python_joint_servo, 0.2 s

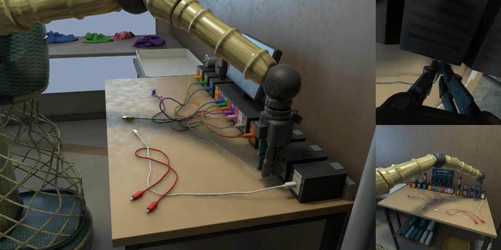R joints 104 15 -42 48 -139 66 129, 888 -685 48, 0 0 -100, 9 -100 0, 15. Torso joints 660. Base. Camera 565 -1401 523, 13 89 -43, 99 -13 2
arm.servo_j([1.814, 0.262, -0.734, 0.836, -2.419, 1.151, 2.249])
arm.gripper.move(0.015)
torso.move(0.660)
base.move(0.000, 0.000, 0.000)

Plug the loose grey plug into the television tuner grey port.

arm.servo_j([1.810, 0.265, -0.733, 0.822, -2.416, 1.153, 2.254])
arm.gripper.move(0.000)
